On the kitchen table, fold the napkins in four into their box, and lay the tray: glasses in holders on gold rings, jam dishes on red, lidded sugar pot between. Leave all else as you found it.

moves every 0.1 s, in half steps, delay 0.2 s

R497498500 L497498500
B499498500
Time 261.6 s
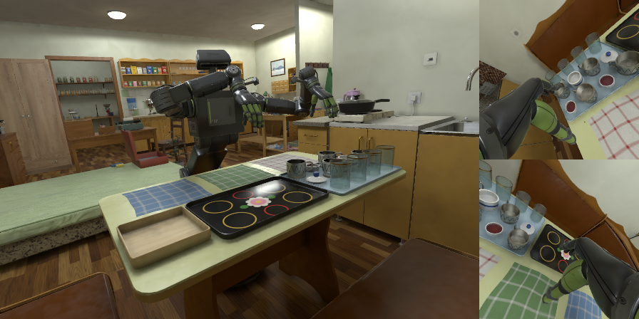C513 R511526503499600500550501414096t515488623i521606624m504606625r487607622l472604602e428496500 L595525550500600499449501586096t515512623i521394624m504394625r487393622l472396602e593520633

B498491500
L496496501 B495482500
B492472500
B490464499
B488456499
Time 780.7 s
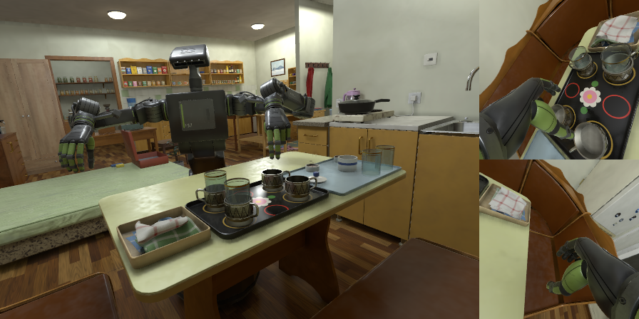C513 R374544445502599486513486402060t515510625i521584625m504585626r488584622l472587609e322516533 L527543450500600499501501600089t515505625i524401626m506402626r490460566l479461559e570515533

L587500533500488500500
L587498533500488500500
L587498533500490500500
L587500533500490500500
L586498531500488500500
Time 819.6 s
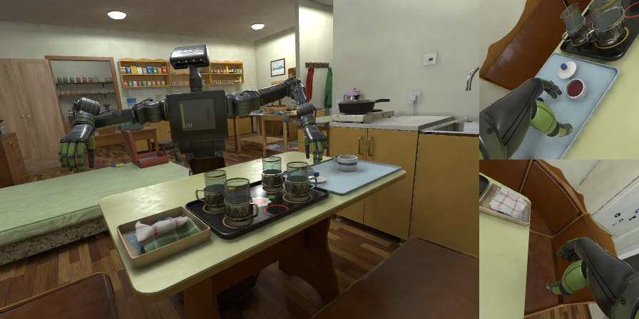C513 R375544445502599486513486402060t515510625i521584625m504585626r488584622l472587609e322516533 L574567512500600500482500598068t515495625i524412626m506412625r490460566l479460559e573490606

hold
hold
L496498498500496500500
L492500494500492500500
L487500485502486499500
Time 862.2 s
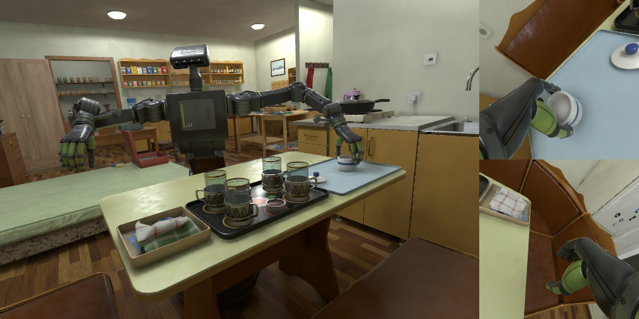C513 R375544445501599486513486402060t515510625i521584625m504585626r488584622l472587609e322515533 L608569505500600500457500590080t515498624i524400626m507406625r490460566l478461559e578497596

Lt500499500i500499500m500501500
Lt500488500i500505501m500506499r500500499l501499499
Lt501477499i499511503m500511499r500500497l501500497
Lt502469496i499514503m499515498l501500497
Lt501473497m499516498r500500497l501500497
Lt501472496i500510501m500519498r500500497l501500497
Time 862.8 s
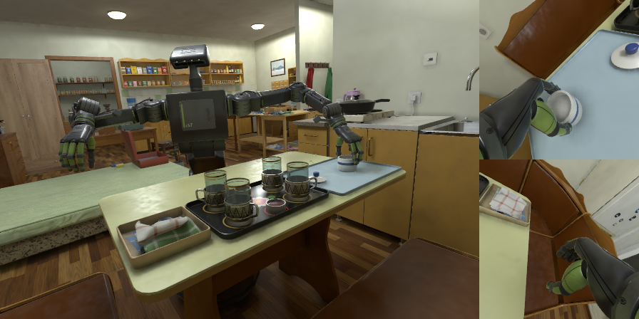C513 R375544445501599486513486402060t515510625i521584625m504585626r488584622l472587609e322515533 L608569505500600500457500590071t515492625i523404627m506408625r490460564l479461558e578497596

Li500509501
Li500507501r500500497l500500498
Lr500499497l500500498
hold
hold
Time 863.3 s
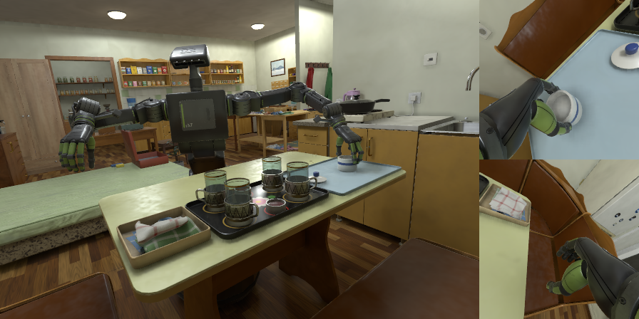C513 R375544445501599486513486402060t515510625i521584625m504585626r488584622l472587609e322515533 L608569505500600500457500590069t515491625i523406627m506408625r490460560l479461554e578497596

Lr500499498l500499499
L500494500
L498488501
L497482500r499499499l500499499
L495476497
L493472495
L488464492
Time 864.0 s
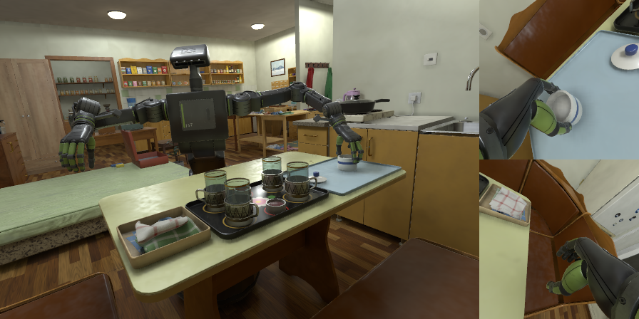C513 R375544445501599486513486402060t515510625i521584625m504585626r488584622l472587609e322516533 L608567505500600500457500591069t516491625i523406627m506408625r490458556l478459551e578497597

L482460489
L476458484
L470458481
L467456478
L463456476
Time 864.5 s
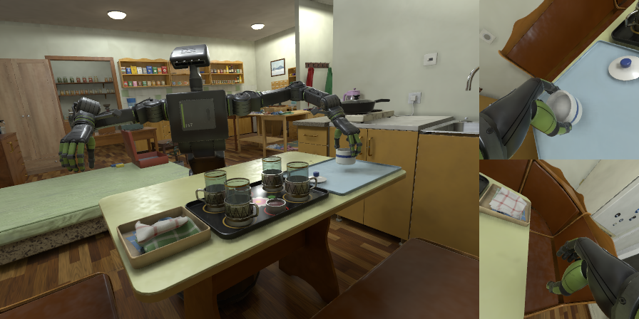C513 R375544445501599486513486402060t515510625i521584625m504585626r488584622l472587609e322515533 L604558502500600500457500590069t516491625i523406627m506408625r490458556l478459551e578496597

L458458473500502500500e505512485
L455462470e507516481
L450466467500504500500t500472496r500499499l500499500
L447468464500506500500
L443474462500508500500
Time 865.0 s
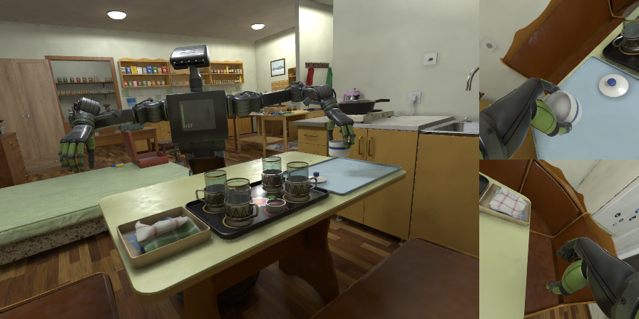C513 R375544445501599486513486402060t515510625i521584625m504585626r488584622l472587609e322516533 L594549496500600500458500591069t516491625i523406627m506408625r490458556l478459551e579498594

L442476461500508500500
L440478462500508500500
L439478461500508500500
L439478461500508500500
L439478461499508498500
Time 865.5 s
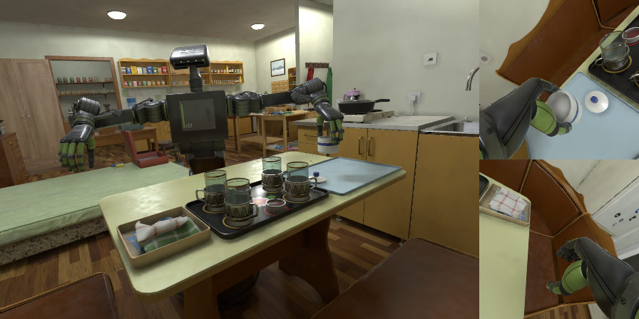C513 R375544445501599486513486402060t515510625i521584625m504585626r488584622l472587609e322516533 L578542485500600500465500594069t515491625i523406627m506408625r490457556l478458551e582503581

L440480462499508498500
L440480462500508500500
L443484462500508500500
L443488462500508500500
L441490464498508501500
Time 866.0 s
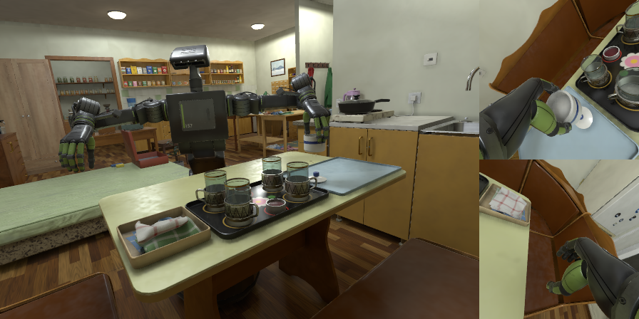C513 R375544445501599486513486402060t515510625i521584625m504585626r488584622l472587609e322516533 L564538475500600500471500596069t515491625i523406627m506408625r490457556l478458551e582508568

L441492464500506500500e488508441
L441494464500506500500
L441496464499506498500
L441498464499506498500
L441496464498506501500
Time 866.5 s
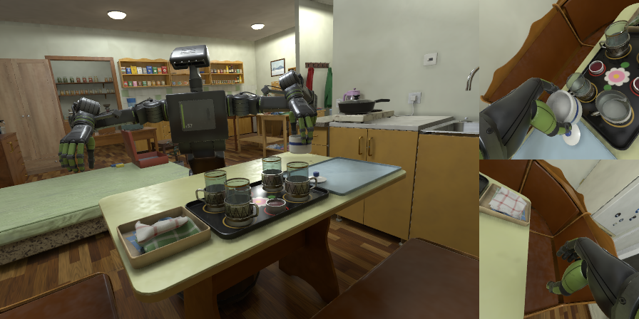C513 R374544445501599486513486402060t515510625i521584625m504585626r488584622l472587609e322516533 L547536463500600500478500598069t515491625i523406627m506408625r490457556l478458551e578512549

L441496464498508501500
L441496464500508500500
L441498464500506500500
L443496462499506498500
L444498464499506498500
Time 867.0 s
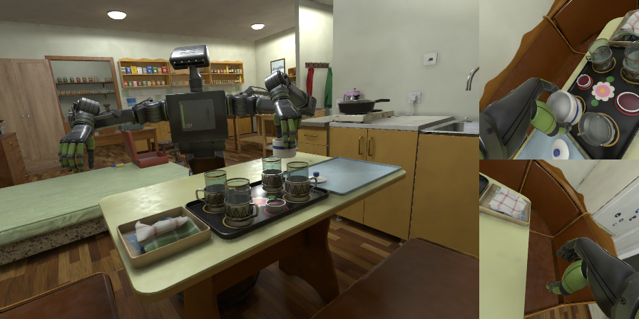C513 R374544445501599486513486402060t515510625i521584625m504585626r488584622l472587609e322516533 L531537453500600500484500599069t515491625i523406627m506408625r490457556l478458551e570515533

L446502465498506501500
L450508470498504501500
L455512473500504500500
L462520478
L467528481497502500500
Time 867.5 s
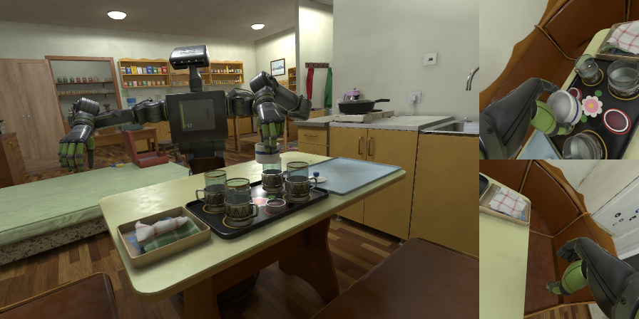C513 R374544445502599486513486402060t515510625i521584625m504585626r488584622l472587609e322516533 L518538444500600500489500599069t515491625i523406627m506408625r490457556l478458551e563516523

L475536487
L485538492
L492542497
L496544498e500512503
L497542500e501512504
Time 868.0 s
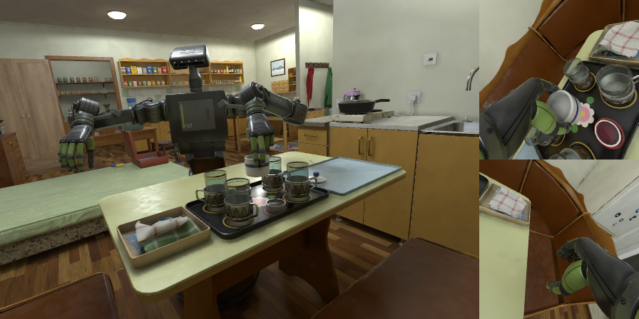C513 R374544445502599486513486402060t515510625i521584625m504585626r488584622l472587609e322516533 L510547438501600499490501600069t515491625i523406627m506408625r490457556l478458551e557520518

L501538502500500500500
L501532504
L501522502
L501514502
L500506503
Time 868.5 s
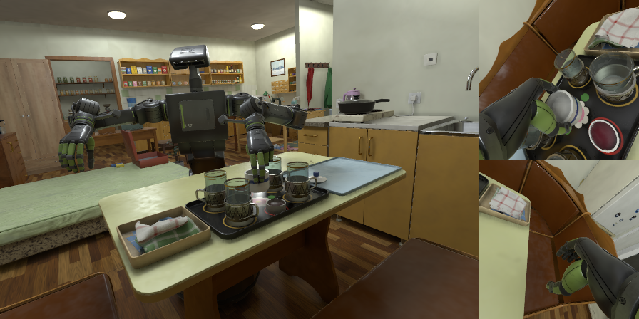C513 R374544445502599486513486402060t515510625i521584625m504585626r488584622l472587609e322516533 L509558438501600500490500600069t515491625i523406627m506408625r490457556l478458551e558524519

L500502503
hold
L501496502
hold
hold
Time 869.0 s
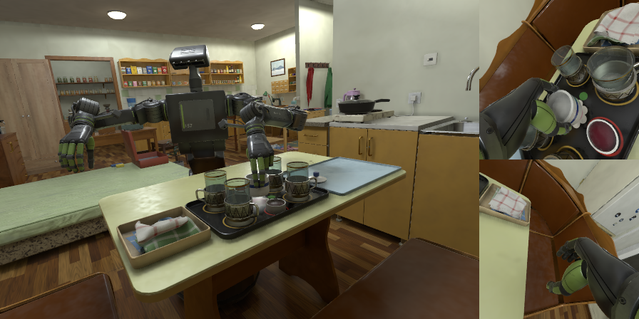C513 R374544445502599486513486402060t515510625i521584625m504585626r488584622l472587609e322516533 L509561438501600500490500600069t515491625i523406627m506408625r490457556l478458551e558525520

hold
hold
L501496504
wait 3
L501498502
L501502502
L501506502
L501508502
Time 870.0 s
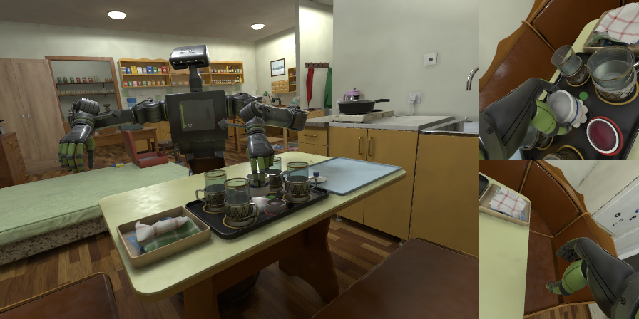C513 R374544445502599486513486402060t515510625i521584625m504585626r488584622l472587609e322516533 L510561438501600500490500600069t515491625i523406627m506408625r490457556l478458551e558526520

L500506500
L500506500
L501506502
L501506502
L501506502
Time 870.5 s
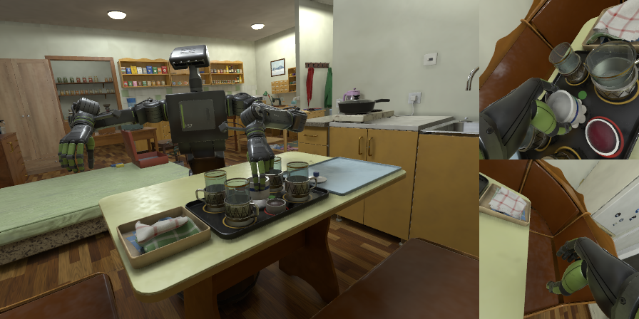C513 R374544445502599486513486402060t515510625i521584625m504585626r488584622l472587609e322516533 L510564438501600500490500600069t515491625i523406627m506408625r490457556l478458551e558527520

L500506503
L500506503
L501506502
L501506502i499506501m500520498
L501504502
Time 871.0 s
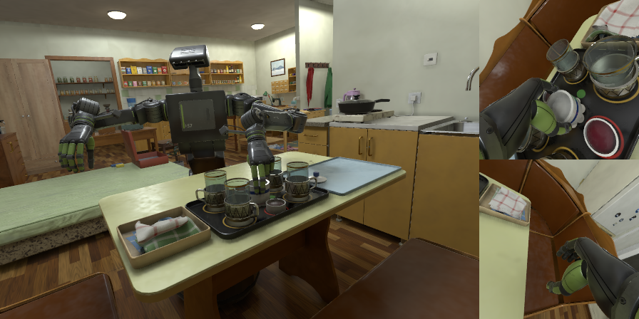C513 R374544445502599486513486402060t515510625i521584625m504585626r488584622l472587609e322516533 L510567438501600500490500600069t515491625i523406627m506408625r490457556l478458551e557528520

L501502502
L500502503
L500502503
hold
L501502502
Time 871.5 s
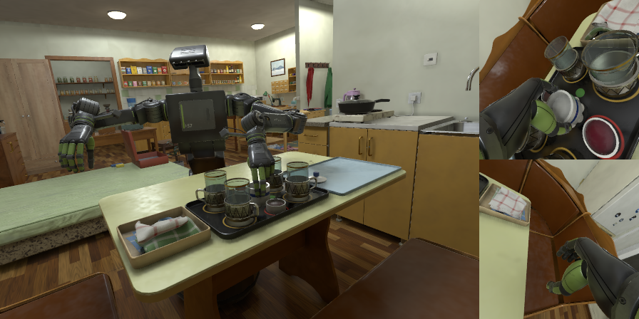C513 R374544445502599486513486402060t515510625i521584625m504585626r488584622l472587609e322516533 L510569438501600500490500600069t515491625i523406627m506408625r490457556l478458551e557529521

L501504502
L501496502
hold
hold
hold
hold
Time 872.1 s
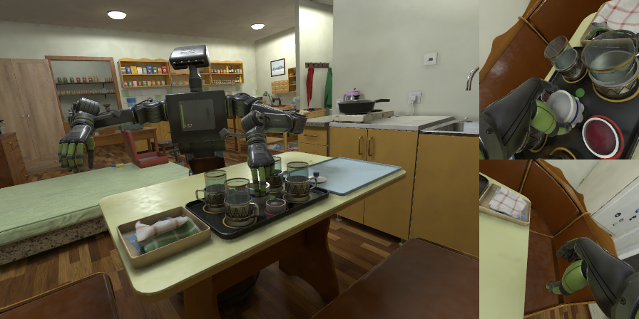C513 R374544445502599486513486402060t515510625i521584625m504585626r488584622l472587609e322516533 L510569438501600500490500600069t515491625i523406627m506408625r490457556l478458551e557529521

hold
L501498502t501476497i499505501m500517499
Lt500490500i500502501m500507500
Lt500501500i500499500m500499500
Lt500503500i500499500m500497500
Lt500504500i500498500m500495500
Lt500516499i500495499m500489500r500501504l501502502
Li500493498m500493500r500501503l500501502
Lt500509499i500494498m500497499r500502507l501502506
Lt500501500i500496499r500501504l500500504
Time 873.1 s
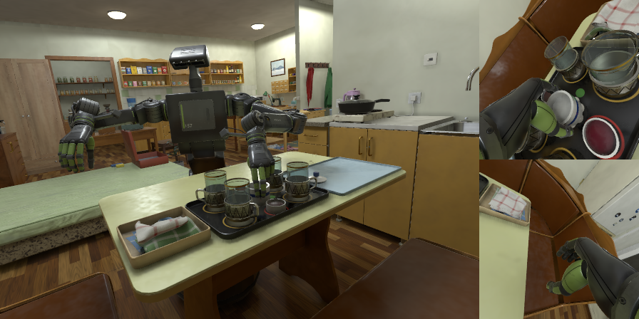C513 R374544445502599486513486402060t515510625i521584625m504585626r488584622l472587609e322516533 L510569438501600500490500600094t515507624i523399626m506398626r490458558l478459553e557529521

Ll500501502
L501496502i500501500r500500502l500500502
L500494500r500500502
L500490500i500502500r500500502
L500484500r500500502l501500501
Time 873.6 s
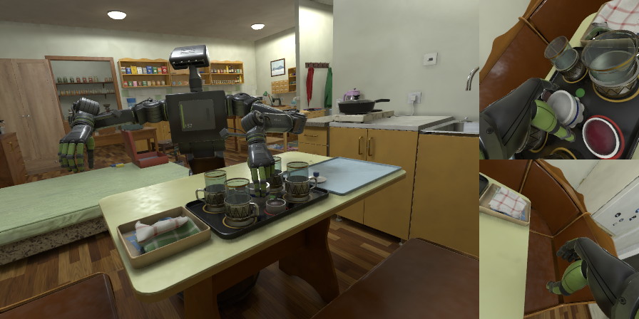C513 R374544445502599486513486402060t515510625i521584625m504585626r488584622l472587609e322516533 L510568438501600500490500600095t515508624i523397625m506399625r490460563l478460557e557529521

L502478499i501501500l501501502
L502470499t500499500
L500466500t500498500i500502500m500502500r500500501
L498460501t500496501i500503501m500503501
L501454502t500499500i500503500m500503500
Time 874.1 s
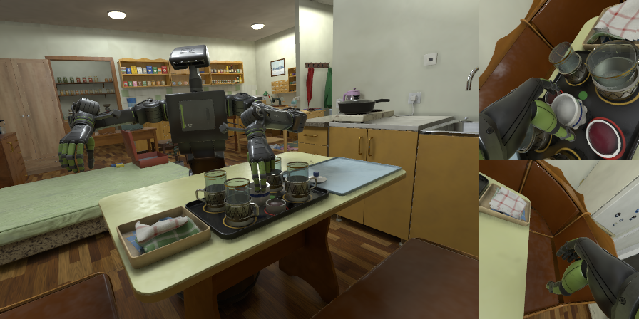C513 R374544445502599486513486402060t515510625i521584625m504585626r488584622l472587609e322516533 L510563437501600500490500600093t515507624i524399625m506399625r490460566l479461560e557527520

L501448502t500494501i500503500m500503500r500500499l500500499
L501446502t500500499i500501500r500501500l500499500
L500446500t500499500r500501500
L500454503t500494501i500504501m500505500r500500499l500500499
L500468503t500498500i500501500m500503500r500499500l500501500
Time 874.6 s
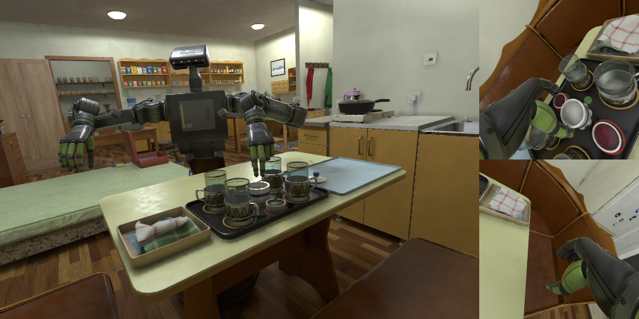C513 R374544445502599486513486402060t515510625i521584625m504585626r488584622l472587609e322516533 L510549437500600499490501600086t515503625i524403626m506403625r490460566l479461560e557521517

L501480502t500495500i500502500m500503500r500499500l501500500
L501488502t500503499i500499499m500499500r500500501l500500501
L501494502t500496500i500502500m500503500r500500499l500499500
Lt500502499i500500499m500499500r500501500
Lr500500501
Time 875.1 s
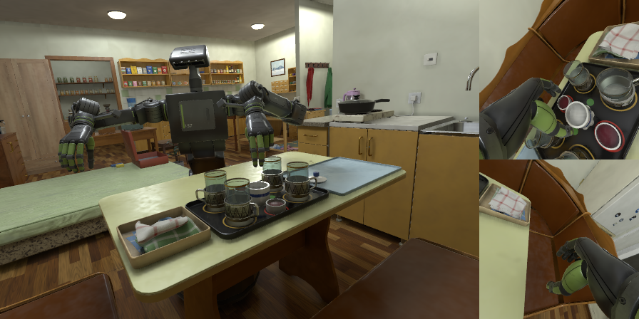C513 R374544445502599486513486402060t515510625i521584625m504585626r488584622l472587609e322516533 L510545437501600500490500600079t515500625i524405626m506406625r490460566l479461560e556520517

Lr500500501l501500500
Lt500501500
L504498505i500501500m500501500
L509498508t500499500
L519496513t500496501i500503501
L530494519t500492501i500505501m500503500r500500498l500500499
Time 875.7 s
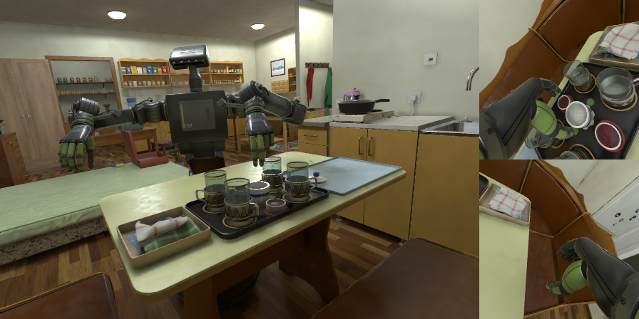C513 R374544445502599486513486402060t515510625i521584625m504585626r488584622l472587609e322516533 L510545438501600500490500600079t515501624i524406625m506406625r490460566l479460559e557519517

L542494527t500498500i500502500m500501500r500500499l500501500e532494533
L553496536t500490500i500506500m500505500r500500498l500500499e541488544
L562494544t500499499i500503500r500500501l500500501e545494554
L569496548501498502500t500494500i500504500m500505500r500499500l500500499e544496560
L569498548t500501500m500502500r500500501l500500501
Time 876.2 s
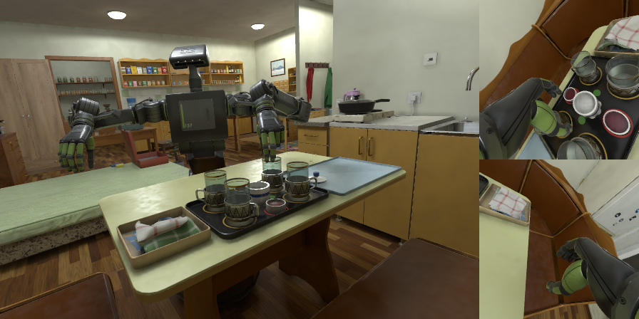C513 R374544445502599486513486402060t515510625i521584625m504585626r488584622l472587609e322516533 L520544444501600499490501600066t515492625i524412625m506410625r490460565l479461559e563518524

L568502550500498500500t500495500i500503500m500503500
L566500548500498500500t500499500
L568500550501496502500t500495500i500503500m500503500
L568500550t500499500
L568502550500498500500t500494500i500503500m500503500l500500499
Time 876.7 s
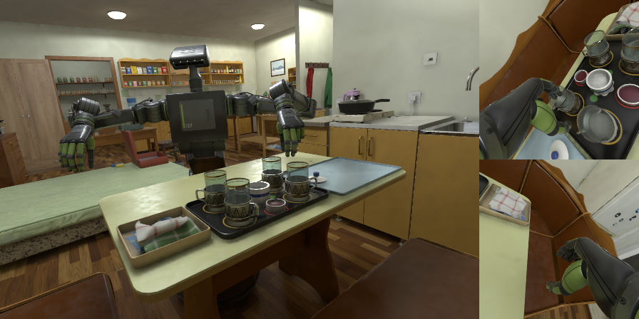C513 R374544445502599486513486402060t515510625i521584625m504585626r488584622l472587609e322516533 L539544457500600499488501599059t515489625i524416625m506415625r490460566l479461560e575517542

L568504550502496499500t500499500l501500500
L562508547t500495500i500503500m500503500
L558514542500498500500t500500499
L551522537500496500500t500496500i500502500m500502500
L545532533500496500500t500501500i500502500m500502500
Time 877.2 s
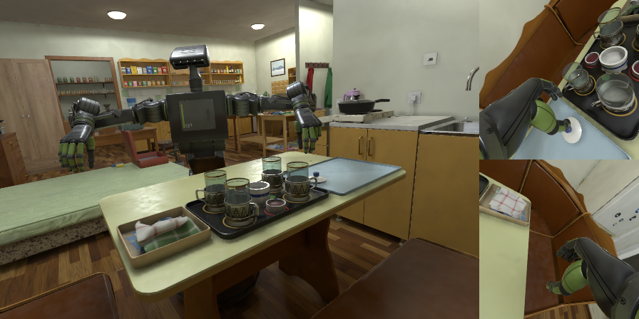C513 R374544445502599486513486402060t515510625i521584625m504585626r488584622l472587609e322516533 L558547471500600500485500599049t515483624i524420625m506419625r490460566l479461560e581510565

L538540525500496500500t500496500i500502500m500502500
L530544519t500501500i500502500m500502500
L519544513500498500500t500497500i500502500
L509542508t500501500m500502500
L504536505
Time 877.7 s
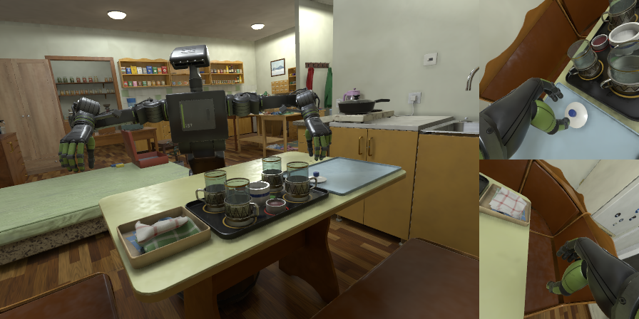C513 R375544445502599486513486402060t515510625i521584625m504585626r488584622l472587609e322516533 L567556477500600500483500598045t515482624i524423625m506422625r490460566l479461560e582507574

L500530503
L498520501
L497510500
hold
hold
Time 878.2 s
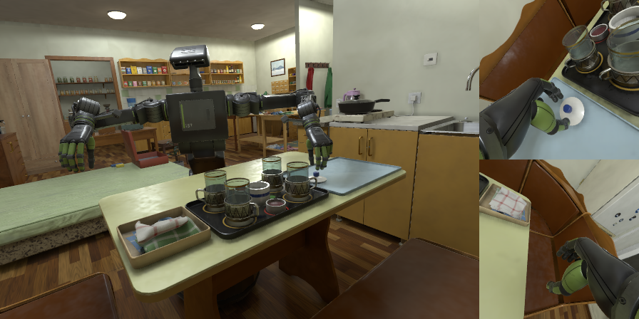C513 R375544445501599486513486402060t515510625i521584625m504585626r488584622l472587609e322516533 L567565477500600500482500598044t515482624i524424625m506423625r490460566l479461560e582507575

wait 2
L500502500
L500506500i500501500
L498514501t500495499i500503499m500503499r500500499l500500499
L498518501t500497500i500503500m500504500r500499500l499500500
L500522500t500496500i500502500m500502500
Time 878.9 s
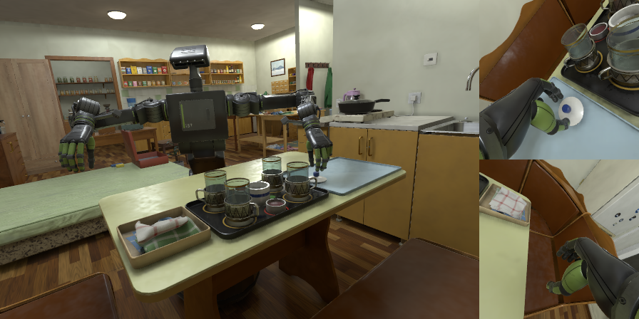C513 R375544445502599486513486402060t515510625i521584625m504585626r488584622l472587609e322516533 L567567477500600500482500598042t515482624i524425625m506424625r490460566l479461559e582507574

L500522500t500499500i500502500m500502500r500500501l500500501
L499516498t500496500i500502500m500502500r500500499l501500500
L497508500t500501500i500499500m501500500r500501500
L498502501t500495500i500502500m500502500r500500499l500500499
Lt500502500i500500501m500500501r500500501l500501500
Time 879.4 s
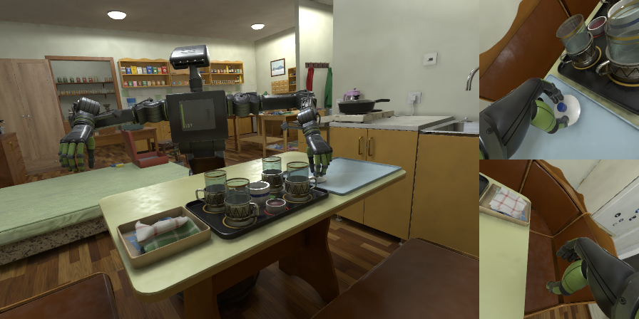C513 R375544445501599486513486402060t515510625i521584625m504585626r488584622l472587609e322516533 L567571477500600500482500598034t515477624i524428625m506428625r490460566l479461560e582508573

Li500501500
L500498500t500496500i500505500m500505500
Lt500496500i500506499
Lt500496500i500505500m500506499l500499500
Lt500496500i500505500m500505500
Li500504500m500505500
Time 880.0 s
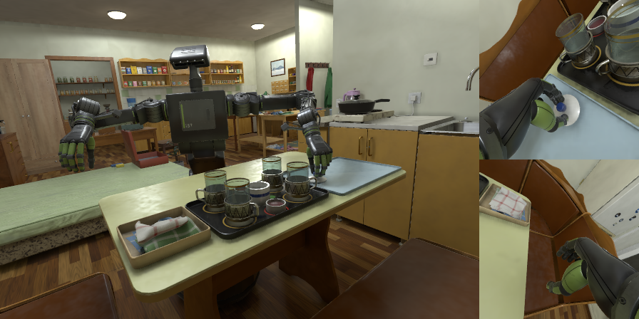C513 R375544445501599486513486402060t515510625i521584625m504585626r488584622l472587609e322516533 L567572477500600500482500598025t515474624i524434625m506433625r490460566l479461560e582508573

Lt500497500i500505500m500505500
Lt500496500i500505500m500505500
Li500505500m500505500
Lt500499500i500501500m500501500
Lt500493498i499503499m500503498r500500498l500500499
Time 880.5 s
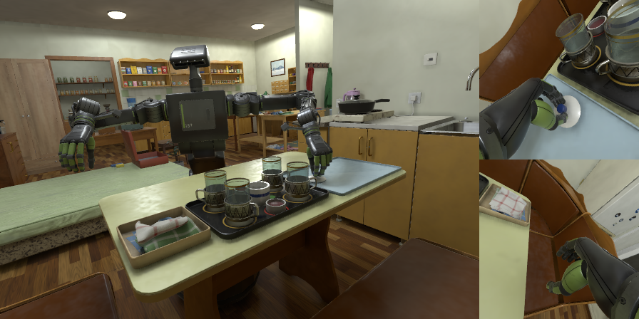C513 R374544445502599486513486402060t515510625i521584625m504585626r488584622l472587609e322516533 L567572477500600500482500598016t515471625i524440626m506440626r490460567l479461560e582508573

Lt501486496i499505498m500506497r500500497l500500497
Lt501483494i499508497m500508496l501500497
Lr500500497
Lt501483495i498509497m499509496r500500497l501499498
Ll500500498
Lr500500497l500500498
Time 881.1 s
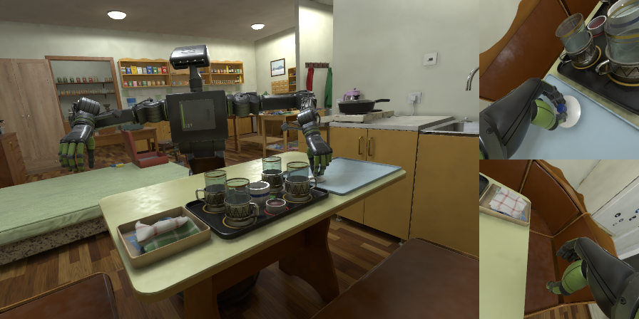C513 R375544445501599486513486402060t515510625i521584625m504585626r488584622l472587609e322516533 L567572477500600500482500598013t516469624i524440625m507440625r490460563l479461556e582508573

Ll500500498
Lr500500497l500499498
hold
Lm500508497r499499498l500499498
L498496501
L498492501
L500486500r500499499l500499499
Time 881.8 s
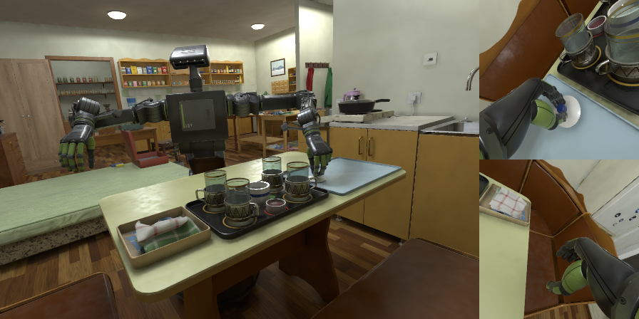C513 R375544445501599486513486402060t515510625i521584625m504585626r488584622l472587609e322516533 L567572477500600500482500598013t515469624i523440625m506440625r490459557l478459552e582508573

L500482500
L498476501
L497468500r500499499
L496458498
L493452498
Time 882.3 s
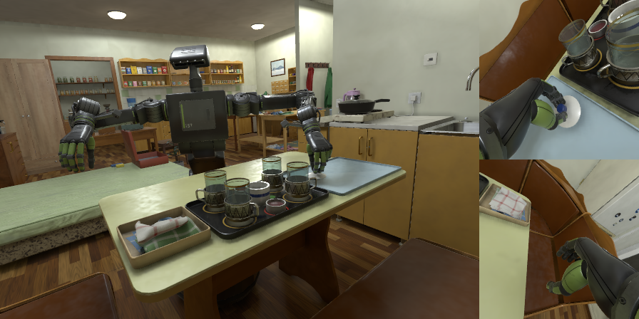C513 R375544445501599486513486402060t515510625i521584625m504585626r488584622l472587609e322516533 L567567477500600500482500598013t515468624i523440625m506440625r490458556l478458551e582508574

L492446497
L489440494
L485440492
L479446489
L474450483
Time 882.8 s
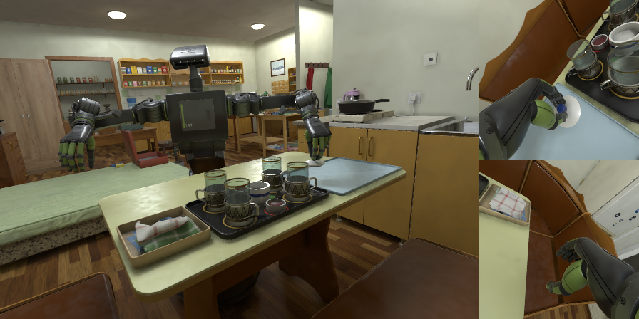C513 R375544445501599486513486402060t515510625i521584625m504585626r488584622l472587609e322516533 L565554475500600500482500598013t515468624i523440625m506440625r490458556l478458551e582507573

L467454478500502500500
L459460472
L451468469500504500500e492514443
L447476467e490512443
L446482465500504500500e486512438
